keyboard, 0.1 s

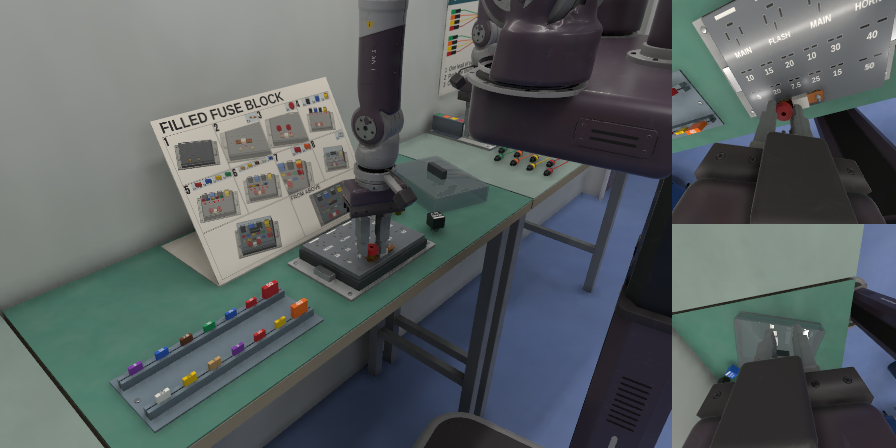R 332 422 1188, 0 100 0, 73 0 -69, 26. L 65 487 786, 0 100 0, 95 0 30, 23. Base. Camera 554, 0 49 87, 100 -1 0

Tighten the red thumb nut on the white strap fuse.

L> e12 x23
